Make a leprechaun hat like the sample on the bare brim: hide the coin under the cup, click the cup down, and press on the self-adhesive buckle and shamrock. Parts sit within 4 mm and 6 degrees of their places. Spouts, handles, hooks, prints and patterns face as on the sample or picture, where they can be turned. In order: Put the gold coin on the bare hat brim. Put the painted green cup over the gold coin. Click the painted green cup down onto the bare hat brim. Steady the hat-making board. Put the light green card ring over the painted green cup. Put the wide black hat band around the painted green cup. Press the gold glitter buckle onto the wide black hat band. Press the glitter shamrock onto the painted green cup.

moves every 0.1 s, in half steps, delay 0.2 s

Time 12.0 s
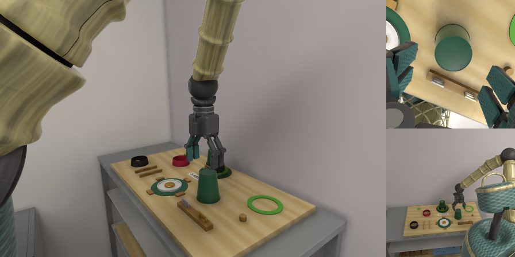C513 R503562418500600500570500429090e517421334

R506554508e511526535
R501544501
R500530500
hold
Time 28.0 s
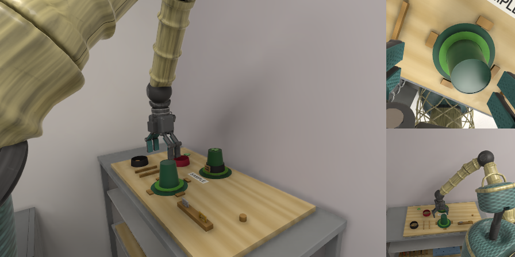C513 R465565451500600500571500429112e495425370

R422502597e447538571
R423504595e444540568
R423508595e442546567
R426516593e442552567
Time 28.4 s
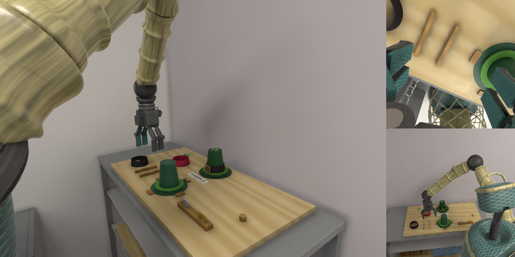C513 R449564472500600499570499429098e483432386

R433536582
R445554569
R463556548
R480544527
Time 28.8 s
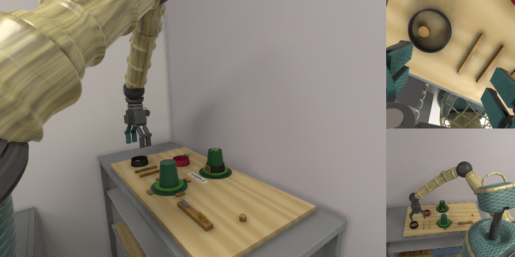C513 R435566490500600499570499429098e471443400

R492524512
hold
hold
hold
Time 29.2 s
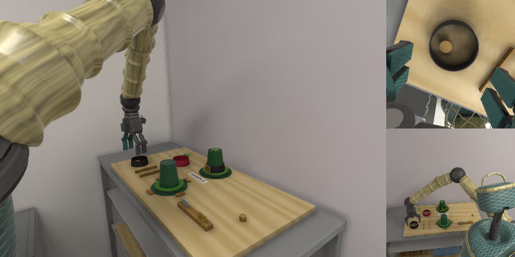C513 R428576499500600499570499429098e465452408

R509514508
R517530517501500501493e513530512
R519542518e513538515
R515542514e507534515
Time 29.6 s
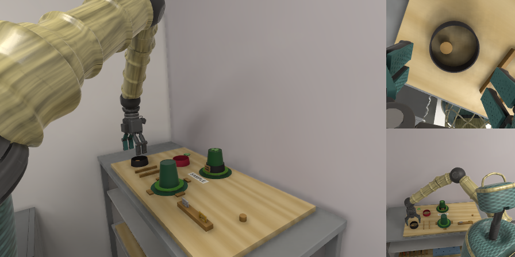C513 R429577499500600500570500429098e465453408

R504532507e500524511
R500522503e497514509
R500512500e497506503
hold
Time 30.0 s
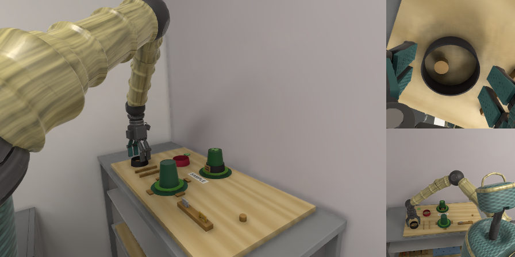C513 R432586502499600500570500429091e467460411

hold
hold
R499500499500500500482
hold
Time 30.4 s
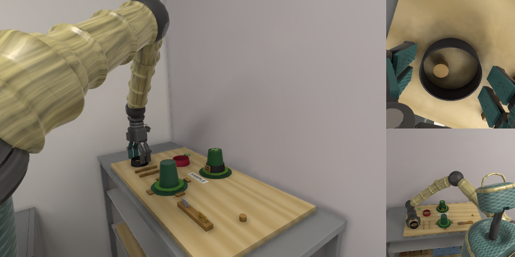C513 R432588503500600500570500429091e466461412

hold
R500500500
hold
hold
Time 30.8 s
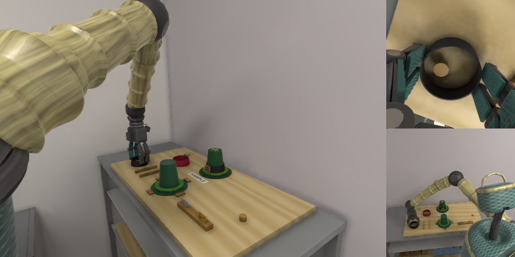C513 R432587502500600500570500429074e466460411

R500474500
R503448497
R512422484e516448468
R522412465e528436455
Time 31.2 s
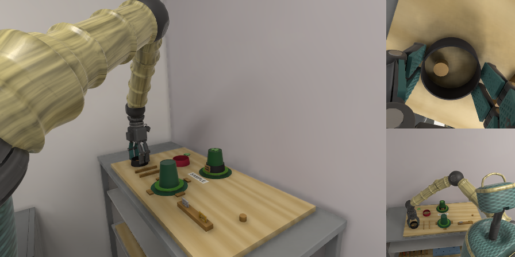C513 R432586502500600500570500429073e466459411

R538410445e539422441
R552420425e548420429
R561434412499500499500e554424422
R564450406e557434419
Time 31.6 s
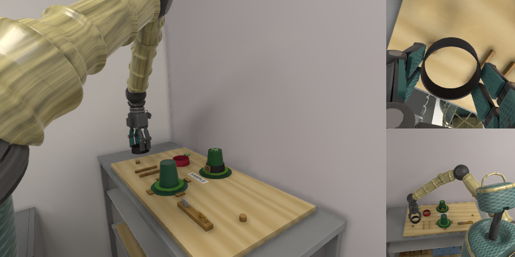C513 R435570497500600501570501429073e472445401

R568470402e559444421
R571488396e557454422
R571498396e553462424
R568504396e552468425
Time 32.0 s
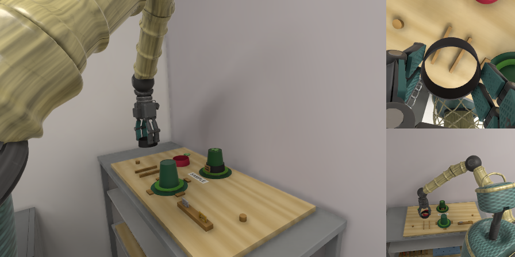C513 R450557476500600501570501429073e484430384

R565508402e548474429
R558510412e542480438
R548512429
R533510451
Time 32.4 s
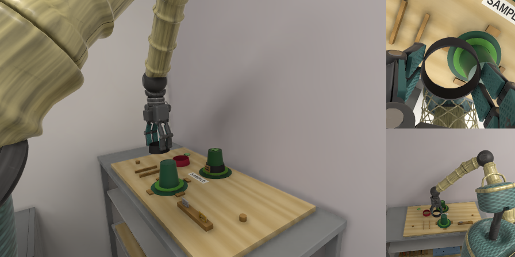C513 R464558454500600501570501429073e495423368

R515506476
R504502493
hold
hold
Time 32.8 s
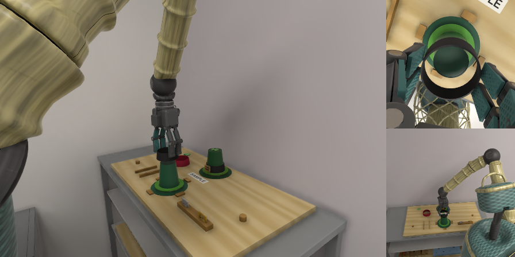C513 R472560443500600500570501429073e500420360

R500522500
R499544499
R497562500e500526538
R499566501e500530541
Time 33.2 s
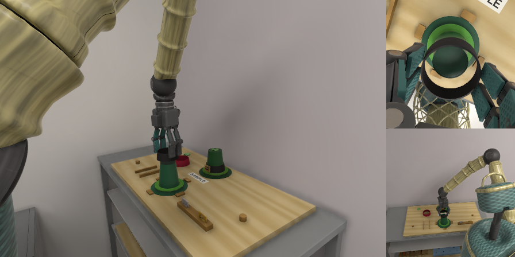C513 R472561443500600500570500429073e499421361

R500568500e496532543
R500562500e494528538
R499546499
R499530499
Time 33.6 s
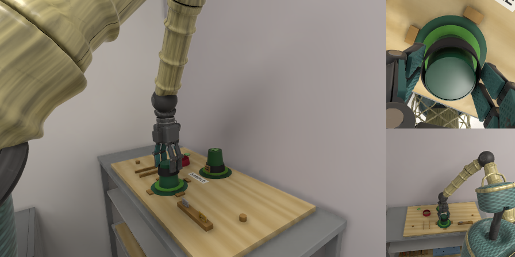C513 R472573443500600500570500429073e499427370

R500522500
R500518500
R500512500
hold
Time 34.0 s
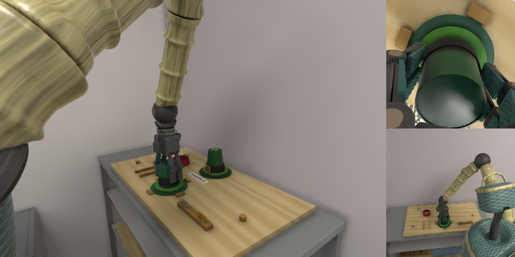C513 R472583443500600500570500429073e498431375

hold
R499500499500500500518
hold
hold
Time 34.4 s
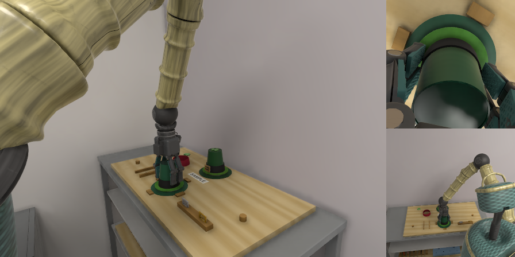C513 R472585443500600500570500429074e497432376

hold
hold
hold
R499474501
R499446501e510476463
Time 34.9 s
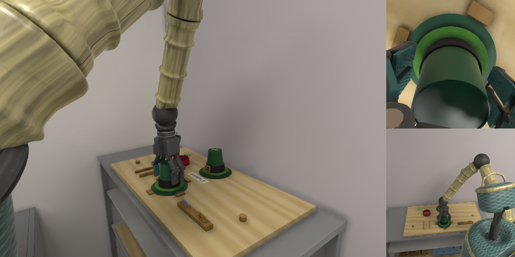C513 R472585442500600500570500429092e497431376

R501420499e514464447
R505408489500502500500e512456435
R516420457500504500500e515452420
R528440421500506500500e520452406
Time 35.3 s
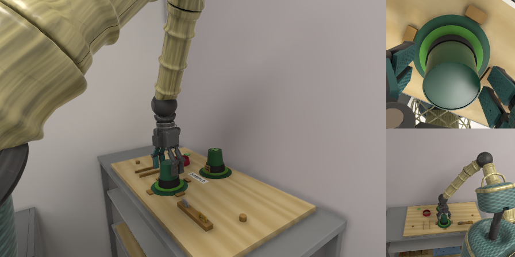C513 R472575443500600500570500429092e499427369

R540466397500510500500e524458405
R545486386499512501460e522466407
R545500383497512500460e517470409
R546502381499512499460e514474409
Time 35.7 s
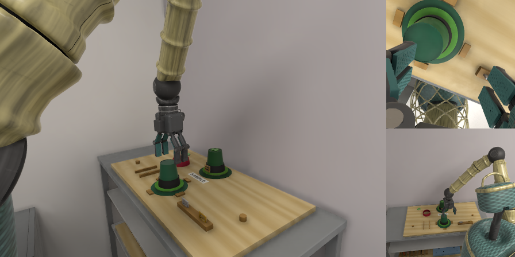C513 R477561428500600501567501426092e502416350

R545504380499512499474e513476411
R544512384499512499500e511482422
R538536399497510500500
R533554416497508500500
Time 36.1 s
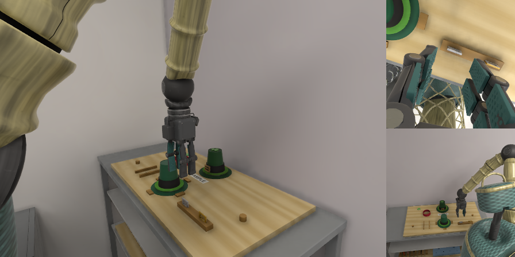C513 R487562403500600501560501420046e506411330

R523556444499506499500
R510546466
R505526483e496504527
R503508494e500504508
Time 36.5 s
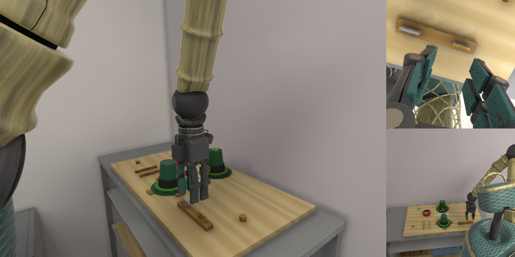C513 R493571385499600501555501417046e507410325

hold
hold
hold
hold
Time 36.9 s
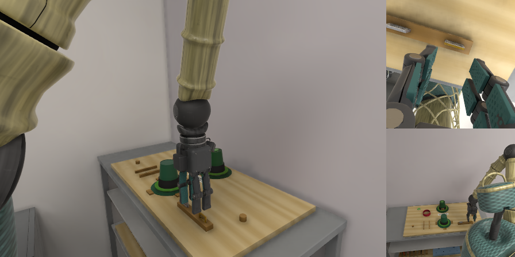C513 R494575382500600501555501416046e507411328

R499500501
hold
hold
hold
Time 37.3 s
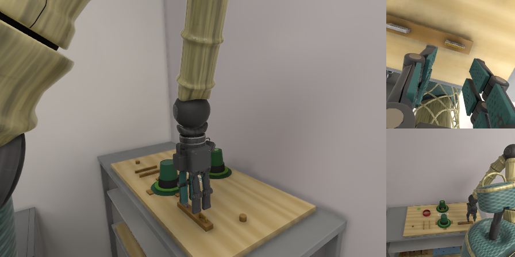C513 R494574382500600500555500416046e506410328

hold
R501518501
R502538504500502500500
R502548504e492520567
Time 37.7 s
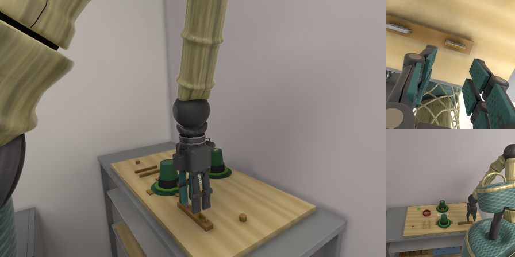C513 R494574383500600500555500416046e506410329

R500546503e490520565
R499534499
R499522499
R500510500
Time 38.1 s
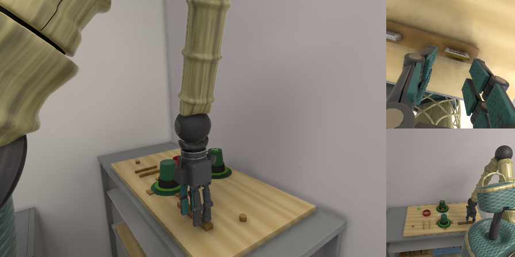C513 R494584383500600500554500416046e505414341

hold
R500500500
hold
R499500501499500499482
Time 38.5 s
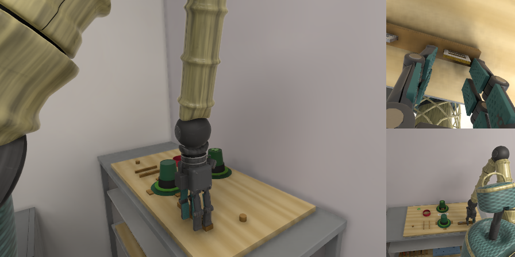C513 R495587383500600500554500416046e503415346

hold
R500500500500500500500
hold
hold
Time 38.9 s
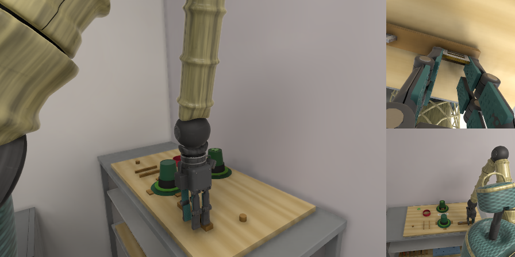C513 R495587383501600500554499416031e503415347

R497500500500500500496
hold
hold
R497478503
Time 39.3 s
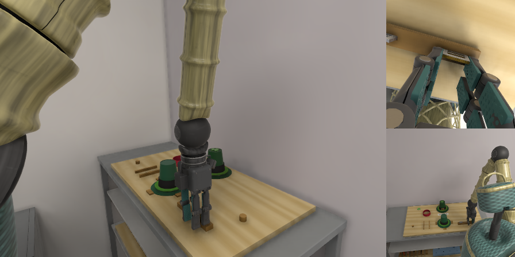C513 R495587383500600500554500416031e503415347

R493458510
R471458536e513492463
R448472564499500501500e500504508
R436486585497500503500
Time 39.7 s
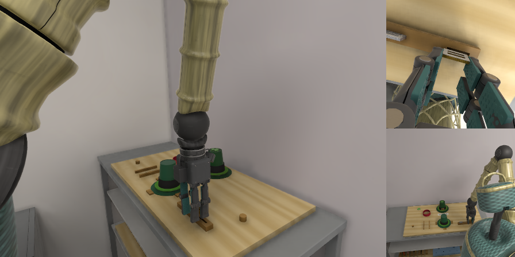C513 R493581385500600500554500416031e504413342

R430492591
R430496588499500504500e485522560
R430498588e490528560
R432504590500498506500e488530563
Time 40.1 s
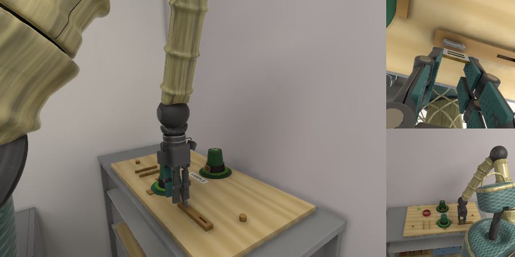C513 R480578403499600498554499416031e501415349

R430506591e481530567
R433510585500500503500
R441512574500500503500
R455512556
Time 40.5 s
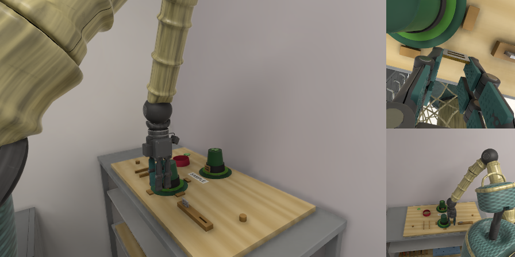C513 R467579419497600497555499416031e497420363

R471510539
R485506519
hold
hold
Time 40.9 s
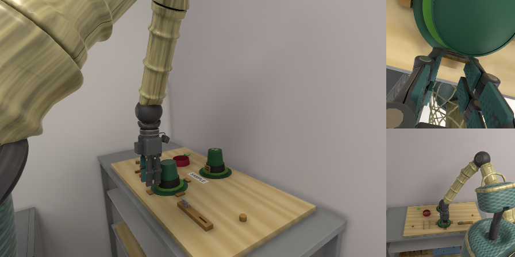C513 R457581433496600497555500416031e491425374

hold
hold
hold
hold
R501500499
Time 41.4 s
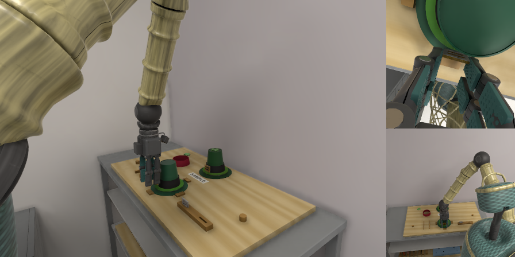C513 R456581433496600497555500416031e491426374

hold
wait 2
R504508504
R510516510499500501500
R509518508e517520508
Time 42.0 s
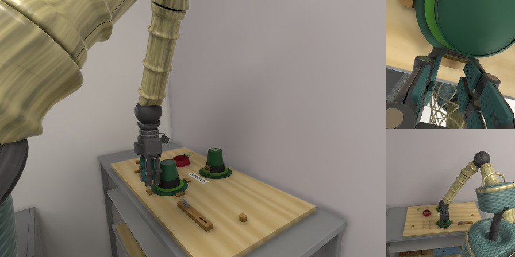C513 R457581433496600497555500416031e491426374

R506514506e510514507
R501510501
R499506499
R499504499
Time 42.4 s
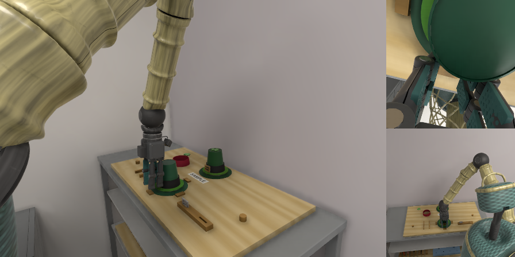C513 R459585434495600497555500416031e493429376

hold
hold
R500500500500500500500
hold
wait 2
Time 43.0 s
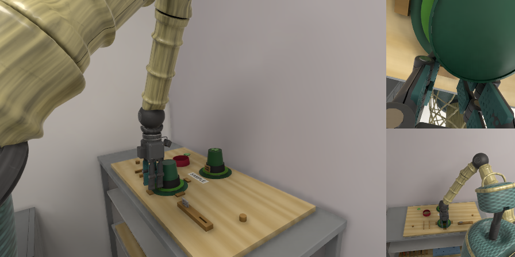C513 R459585434496600497555500417031e492429377

R500500500500500500540
R500500500500500500540
R500500500500500500540
R500500500500500500540
R500500500500500500540
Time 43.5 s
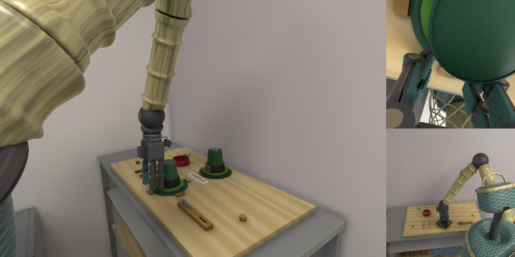C513 R459585434496600497555500417059e493429377

hold
hold
hold
R504498504
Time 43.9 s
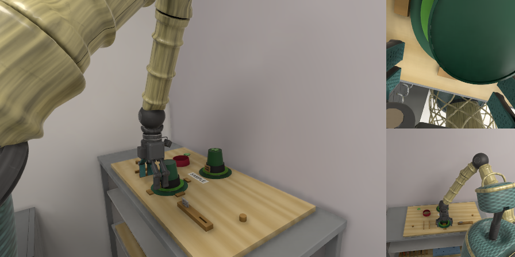C513 R459585434496600497555500417112e493429377

R520498514
R530500520500488500500
R530502520500460500500
R524502515501434499500e555534489
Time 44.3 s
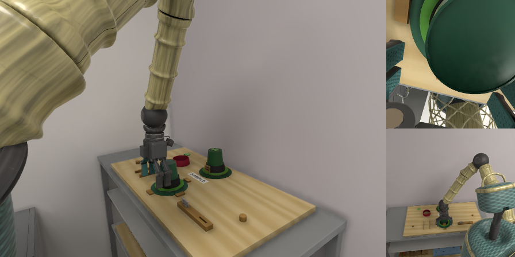C513 R461585436496600497556500417112e494430376

R517500511504418498500
R513498510504414498500
R512498508503414500500e548534487
R510500510503412500500e549536486
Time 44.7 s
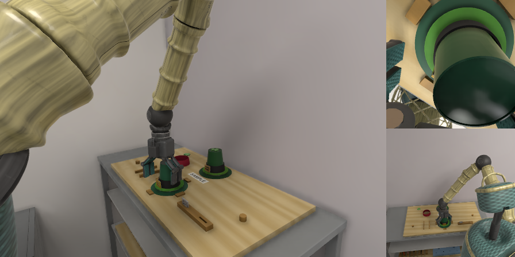C513 R467585439498600497589500455112e505436374

R513502510504412501500e548536485
R513502510504416501482e546536483
R512502508504418501500e543536483
R512502508503432500500e534530488
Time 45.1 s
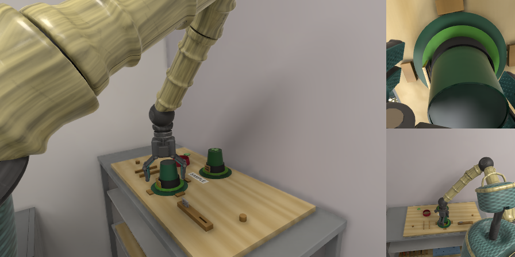C513 R469585441500600498599500511112e515444371

R507502504501464501500e518516492
Re506504497
R497500500500500500500
hold
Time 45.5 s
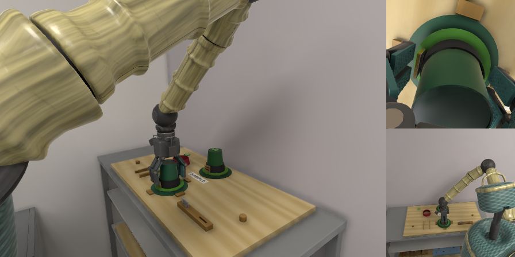C513 R471586443500600500583500555094e522450368

R500500500
hold
hold
hold
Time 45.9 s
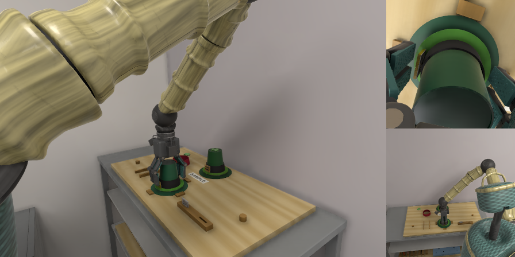C513 R471586443500600500584500555094e522450368

hold
R500500500500500500487
hold
hold
hold
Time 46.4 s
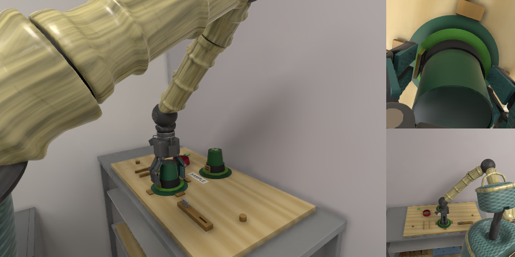C513 R471586442500600500584500555082e522450368

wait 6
R500498500500500500517
hold
hold
hold
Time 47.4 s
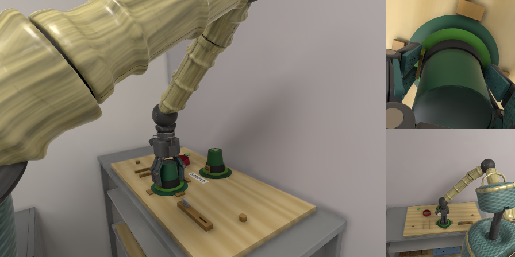C513 R471586442500600500584500555084e522450368

hold
hold
hold
hold
